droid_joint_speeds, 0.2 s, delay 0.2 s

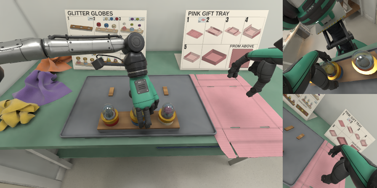R joints 146 93 -117 132 -103 74 -142, 453 -311 172, 0 0 -100, 100 5 0, 69, tips 15 5 124, 24 89 125, 6 89 126, -10 40 66, -22 40 59. L joints 109 24 -101 91 131 -85 -100, 406 6 69, 3 -1 -100, 95 31 3, 69, tips 15 -5 124, 24 -89 125, 6 -89 125, -10 -41 65, -22 -39 59. Torso joints 176. Base. Head 0 35. Camera 179 0 418, 68 0 -74, 0 -100 0

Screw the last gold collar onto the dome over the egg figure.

[0.00, 0.01, 0.00, 0.00, 0.00, 0.00, 0.00, 0.28, 0.000, 0.000, 0.000, 0.000, 0.000, 0.000, 0.000, 0.000, 0.000, 0.000, 0.000, 0.000, 0.000, 0.000, 0.000, 0.42, 0.56, -0.43, 0.85, -0.56, 1.39, 2.07, 0.28, 0.000, 0.000, 0.000, 0.000, 0.000, 0.000, 0.000, 0.000, 0.000, 0.000, 0.000, 0.000, 0.000, 0.000, 0.000, 0.001, 0.000, 0.000, 0.00, 0.00, 0.00]
